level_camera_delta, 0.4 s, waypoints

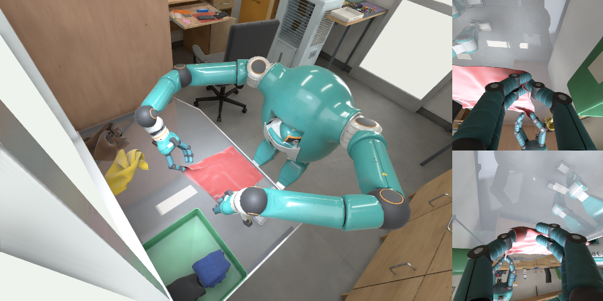R -75 706 480, 54 82 -19, 39 -4 92, 27, tips 0 -23 145, 12 22 146, -12 21 147. L 68 706 320, -27 90 35, -77 1 -64, 0, tips 0 3 145, 12 -2 146, -12 -5 147. Base. Camera 1574, 9 78 62, 99 -12 0

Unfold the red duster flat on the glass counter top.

R484492513508518508499t500500500i500500500m500500500 L500500500t500478486i500518490m500520489
